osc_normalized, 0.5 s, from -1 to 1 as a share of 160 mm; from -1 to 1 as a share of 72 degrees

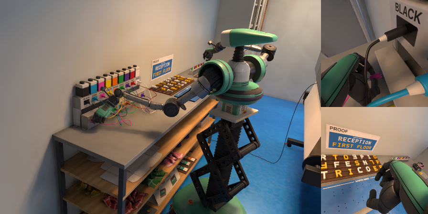R 493 -339 323, 24 11 -97, 90 -41 17, 13, tips 17 27 106, 17 66 108, 7 44 74, -10 40 66, -21 39 60. L 487 671 37, 32 13 -94, 36 -93 -1, 0, tips 17 -37 105, 18 -59 108, 6 -45 63, -10 -43 56, -22 -42 51. Base. Camera -737 1389 756, 64 -66 -39, -68 -72 9

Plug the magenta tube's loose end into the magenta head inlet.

[0.000, 0.000, 0.000, 0.000, 0.000, 0.000, 0.72, 0.000, 0.000, 0.000, 0.000, 0.000, 0.000, 0.000, 0.000, 0.000, 0.000, 0.000, 0.000, 0.000, 0.000, 0.000, 0.057, 0.022, -0.010, -0.005, 0.022, 0.051, 1.00, 0.000, 0.000, 0.000, 0.000, 0.000, 0.000, 0.000, 0.000, 0.000, 0.000, 0.000, 0.000, 0.000, 0.000, 0.000, 0.000, 0.000, 0.000]
